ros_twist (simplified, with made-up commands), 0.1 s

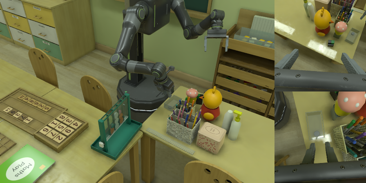R 482 -462 656, 13 31 -94, 99 -15 9, 25. L 611 -123 842, 29 -51 -81, -92 -37 -10, 110. Camera 1056 -1509 1580, -48 63 -60, 81 59 -2

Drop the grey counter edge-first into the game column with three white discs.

right_twist: {linear: {x: 0.014, y: 0.150, z: -0.147}, angular: {x: -0.64, y: 0.16, z: 0.19}}
right_gripper: {position: 0.025}
left_twist: {linear: {x: 0.000, y: 0.000, z: 0.000}, angular: {x: 0.00, y: 0.00, z: 0.00}}
left_gripper: {position: 0.110}
